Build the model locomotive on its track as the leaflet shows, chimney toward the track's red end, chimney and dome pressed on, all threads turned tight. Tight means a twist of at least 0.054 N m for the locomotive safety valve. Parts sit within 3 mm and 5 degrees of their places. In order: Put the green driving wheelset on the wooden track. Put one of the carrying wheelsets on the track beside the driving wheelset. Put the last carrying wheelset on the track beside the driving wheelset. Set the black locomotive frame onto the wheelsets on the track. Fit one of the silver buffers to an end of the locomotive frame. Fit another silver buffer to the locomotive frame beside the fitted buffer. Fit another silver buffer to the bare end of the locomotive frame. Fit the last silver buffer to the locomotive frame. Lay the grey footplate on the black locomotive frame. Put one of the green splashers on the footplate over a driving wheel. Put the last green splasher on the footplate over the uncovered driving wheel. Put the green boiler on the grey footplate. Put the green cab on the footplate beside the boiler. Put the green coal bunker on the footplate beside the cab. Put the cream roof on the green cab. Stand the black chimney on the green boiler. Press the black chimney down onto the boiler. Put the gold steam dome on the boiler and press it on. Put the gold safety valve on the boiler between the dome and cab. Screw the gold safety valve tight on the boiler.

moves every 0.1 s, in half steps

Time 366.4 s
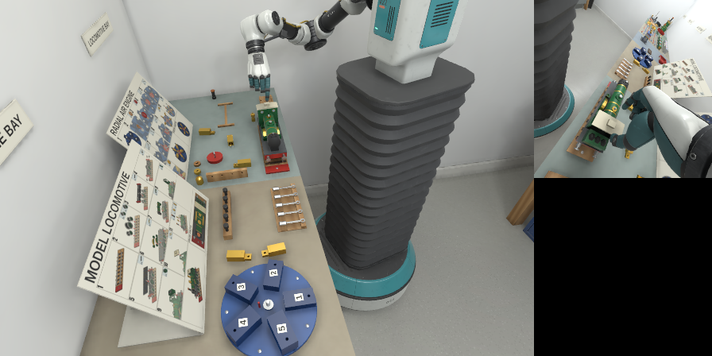C543 R489631506501600500513500401035t515512624i515581626m506543574r490540566l479540559e540607578

B505498510
B513494527
B522491545
B528489556
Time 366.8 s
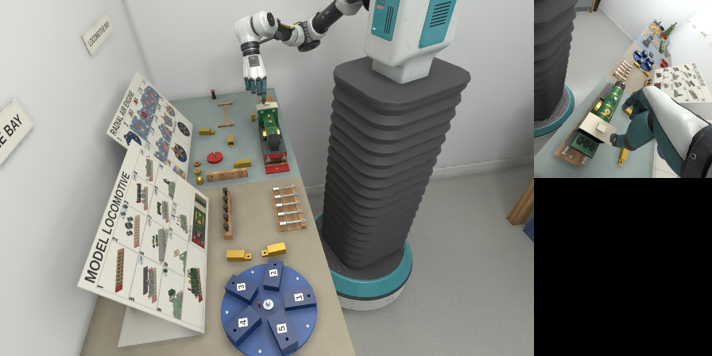C543 R484631498501600500520500402035t515512624i515581626m506543574r490540566l479540559e528608573

B530489560
B528489556
B523491546
B514494529
